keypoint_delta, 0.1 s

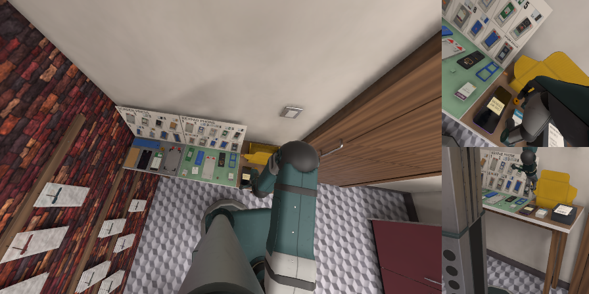R 187 943 150, -5 99 -13, 22 13 97, 31, tips 16 15 107, 16 78 108, 6 44 74. Base. Head 85 69. Camera 1077, 0 93 36, 100 0 0

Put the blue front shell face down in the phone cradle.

R467511509514509527504496530t500500500i500500500m500500499 B500500500 E499500
